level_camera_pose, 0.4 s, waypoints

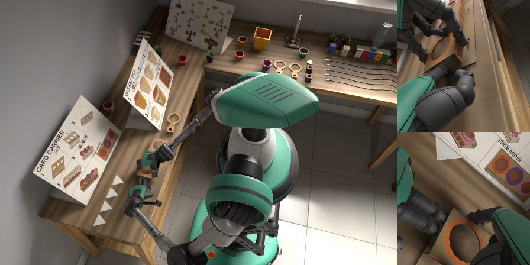R -233 1365 697, 6 100 0, -95 6 30, 76, tips 23 22 125, 23 115 120, 6 112 125, -10 40 103, -21 39 60. L -265 1409 570, -2 100 4, 7 4 -100, 46, tips 52 -87 76, 25 -141 99, 3 -155 100, -10 -38 59, -21 -38 55. Base. Camera 2153, 0 83 56, 100 0 0
R442841424506600500405506530076t500500500i500500500m500500500r500500500l500500500 L434852393498600504507504400046t500500500i500500500m500500500r500500500l500500500 B500500500

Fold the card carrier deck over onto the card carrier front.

R441843425502600501405501530062t497521495i500490504m500495501r499509508 L434856391500600495507495400031i502514512m503515515l501501500
